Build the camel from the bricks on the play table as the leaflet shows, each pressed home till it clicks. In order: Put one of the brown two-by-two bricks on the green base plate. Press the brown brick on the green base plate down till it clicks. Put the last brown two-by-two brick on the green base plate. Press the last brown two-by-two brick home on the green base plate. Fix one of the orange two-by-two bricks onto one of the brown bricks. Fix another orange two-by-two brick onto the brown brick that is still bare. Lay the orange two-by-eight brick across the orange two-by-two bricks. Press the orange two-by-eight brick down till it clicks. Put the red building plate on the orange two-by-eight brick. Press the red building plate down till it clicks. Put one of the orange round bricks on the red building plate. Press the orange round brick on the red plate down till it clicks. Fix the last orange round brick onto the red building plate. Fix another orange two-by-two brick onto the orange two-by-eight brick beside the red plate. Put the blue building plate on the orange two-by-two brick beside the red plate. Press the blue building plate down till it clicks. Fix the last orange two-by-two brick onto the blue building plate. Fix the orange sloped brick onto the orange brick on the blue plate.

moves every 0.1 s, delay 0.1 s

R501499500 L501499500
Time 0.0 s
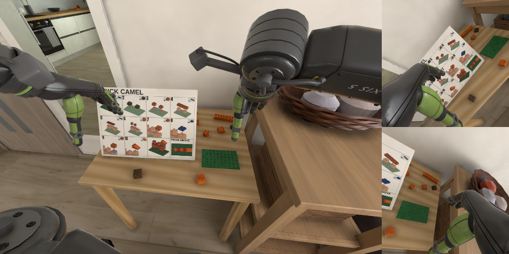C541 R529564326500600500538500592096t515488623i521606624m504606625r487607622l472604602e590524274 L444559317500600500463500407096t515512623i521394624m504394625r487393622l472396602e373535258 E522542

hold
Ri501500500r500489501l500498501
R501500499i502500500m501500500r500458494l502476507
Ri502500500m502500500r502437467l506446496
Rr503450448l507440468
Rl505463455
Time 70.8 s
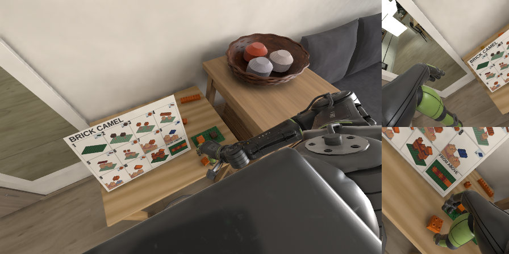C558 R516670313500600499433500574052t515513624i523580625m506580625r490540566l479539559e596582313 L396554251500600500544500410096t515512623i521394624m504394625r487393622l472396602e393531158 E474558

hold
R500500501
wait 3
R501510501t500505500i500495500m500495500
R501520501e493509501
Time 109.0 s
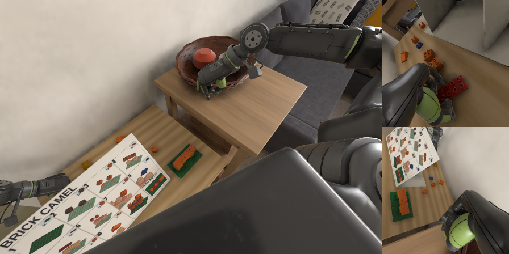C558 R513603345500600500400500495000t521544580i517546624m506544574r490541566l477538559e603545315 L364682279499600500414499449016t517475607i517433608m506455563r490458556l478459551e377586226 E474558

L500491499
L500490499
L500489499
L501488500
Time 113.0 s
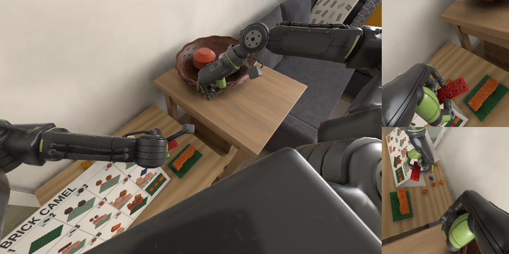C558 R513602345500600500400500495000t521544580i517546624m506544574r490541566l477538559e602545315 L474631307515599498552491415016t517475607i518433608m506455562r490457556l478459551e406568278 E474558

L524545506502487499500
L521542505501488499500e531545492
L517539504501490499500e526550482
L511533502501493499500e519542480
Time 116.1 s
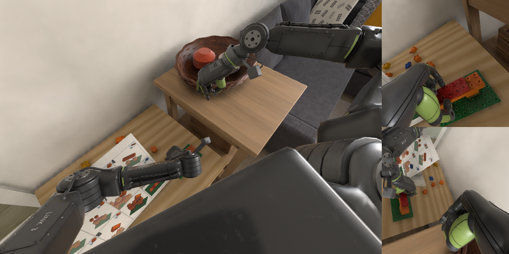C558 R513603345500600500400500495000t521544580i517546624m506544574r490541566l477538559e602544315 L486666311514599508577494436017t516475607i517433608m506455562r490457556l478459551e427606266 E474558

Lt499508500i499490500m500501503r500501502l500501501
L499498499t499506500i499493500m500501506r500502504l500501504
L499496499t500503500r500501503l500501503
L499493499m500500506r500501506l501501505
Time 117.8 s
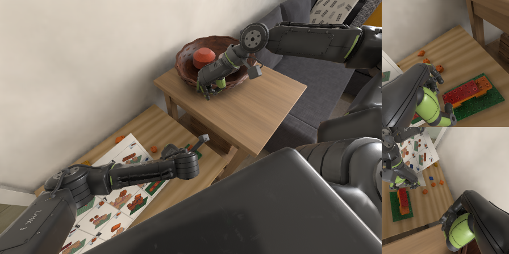C558 R513603345500600500400500495000t521544580i517546624m506544574r490541566l477538559e602545315 L483654307514599508577494436028t516483607i516424608m506457574r490460566l479461559e422602268 E474558

Le500473521
Le502472521
Le504472520
L499499499e504478515
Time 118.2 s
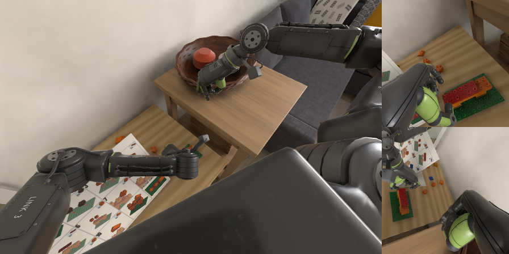C558 R513603345500600500400500495000t521544580i517546624m506544574r490541566l477538559e602545315 L483654307514599508577495436028t516483607i516424608m506457574r490460566l479461559e423590277 E474558

Le502489507
hold
hold
hold
Lt506497501i499496502m500500502
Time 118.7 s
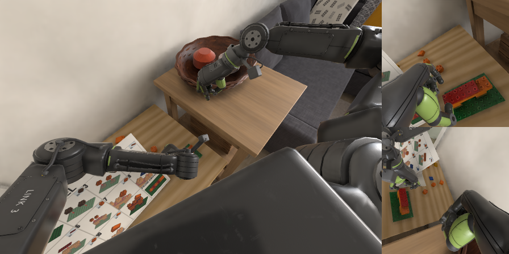C558 R513603345500600500400500495000t521544580i517546624m506544574r490541566l477538559e602544315 L483654307514599508577494436028t516483607i516424608m506457574r490460566l479461559e423587279 E474558

Lt530482503i500480507m500500517r500501508l500500502
Lt547462495i502459505m498468547r498488538l500500516
Lt545445481i508445490m497415541r494443553l491475542
Lt520439469i508457483m499396508r493401524l480432534
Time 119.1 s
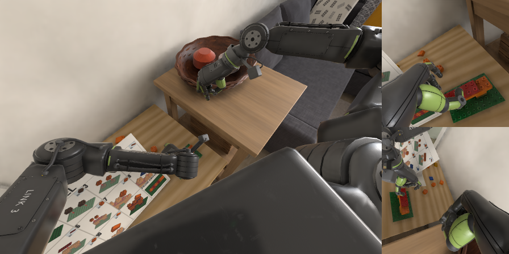C558 R513603345500600500400500495000t521544580i517546624m506544574r490541566l477538559e602545315 L483654307514599508577494436031t564448604i518381613m503423623r488446608l479459581e423587279 E474558

Lt494449470i508481489m501428483r495411492l479422507
Lt487470482i504493494r499462485l489447487
Lt490489494i501501502m500493493r500493494l499482489
Lt496507507i494524519m499521513r501511507l501495496
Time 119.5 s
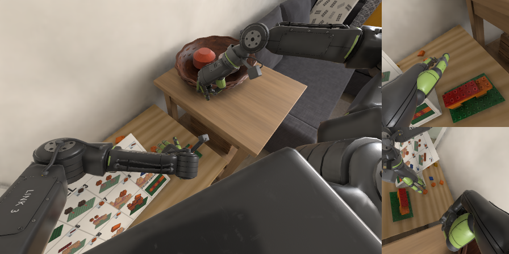C558 R513603345500600500400500495000t521544580i517546624m506544574r490541566l477538559e602545315 L483654307514599508577494436029t562399575i526359600m504352607r483363606l459383591e423587279 E474558

Lt492523513i490557529m499569517r502549514l503522512
Lt481537512i492575521m501598484r505587491l512563507
Lt469544500i498565505m503576456r506578459l517575478
Lt472535495i502538497r507542449l513552460
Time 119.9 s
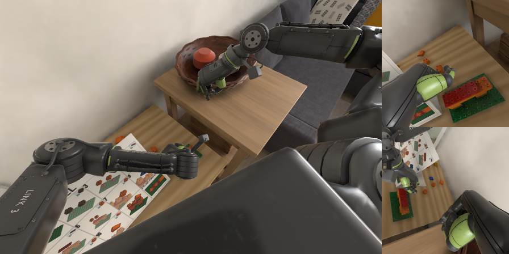C558 R513603345500600500400500495000t521544580i517546624m506544574r490541566l477538559e602545315 L483654307514599508577494436000t541434588i516436628m505450597r488450598l470445596e423587279 E474558

Li501515497l508516468
Lt492508496m500502493
Lm500500495r500500496l501500495
L500500499502501503500t499500499i500503499l500500496e504503500
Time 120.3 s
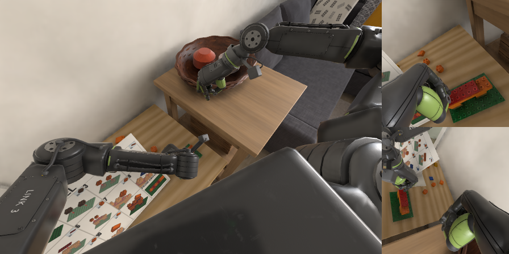C558 R513603345500600500400500495000t521544580i517546624m506544574r490541566l477538559e602545315 L483654307514599508577494436000t522455582i517450625m506457576r490460567l478462563e423587279 E474558

L501501498505503507500t499501498e510510498
L502502497507505510500t499501499e513514496
L502502498507506511500e514514495
L502502498507505511500e514514495
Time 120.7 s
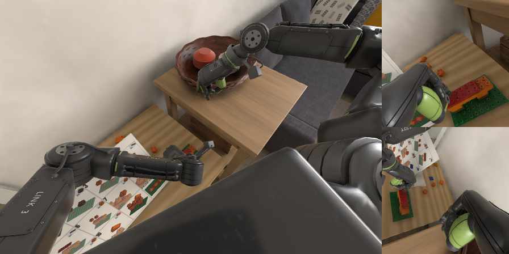C558 R513603345500600500400500495000t521544580i517546624m506544574r490541566l477538559e602544315 L483655307501599516572510431000t521456581i517452625m506456575r490460566l478462560e428592277 E474558

L501503498507505511500e514513495
L501503498507506511500e513513494
L501503497508506511500e512513493
L500505498506504508500e509512493
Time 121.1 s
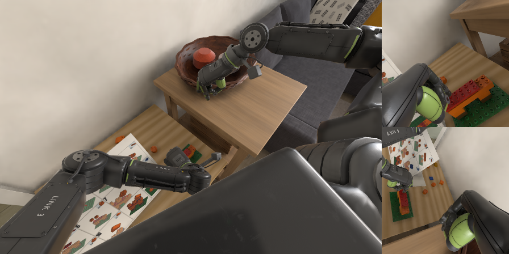C558 R513603345500600500400500495000t521544580i517546624m506544574r490541566l477538559e602544315 L483657307486595527562529427000t521456581i517452624m506456575r490460566l478462560e433598275 E474558

L500507498e505510493
L500509499e502510493
L500510499e502510492
L499513499e502512490
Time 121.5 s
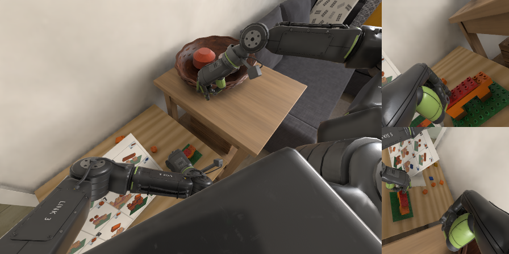C558 R513603345500600500400500495000t521544580i517546624m506544574r490541566l477538559e602544315 L483661307484594529560532427000t521456581i517452624m506456575r490460566l478462560e434602271 E474558

L499516499e502515487
L499517498e502513488
Le502508493
hold
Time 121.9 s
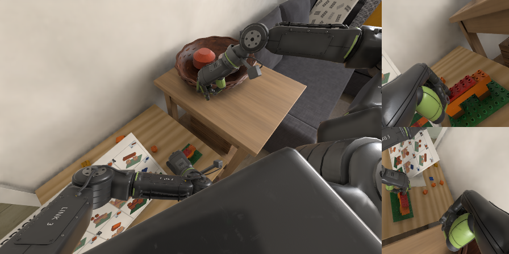C557 R513602346500600500400500495000t521544580i517546624m506544574r490541566l477538559e601545316 L484662308484594531560534428000t521456581i517450625m506456575r490460566l478462560e434606270 E474558

hold
L498513500497500500500
L499505499e500505495
L500495499i500502499e498506493
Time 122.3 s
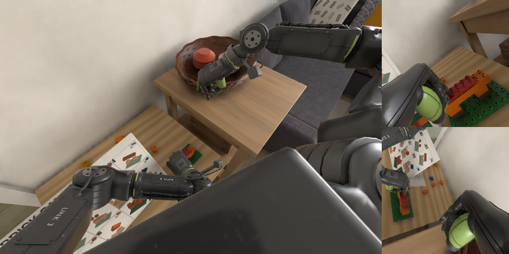C558 R513603345500600500400500495000t521544580i517546624m506544574r490541566l477538559e602545316 L484662308484594531560534428000t521456581i517450625m506456575r490460566l478462560e434606269 E474558

L499489499i501504499e497504495
L501486500e499503497
L512489507i500499500e512506496
L522494513e523509494
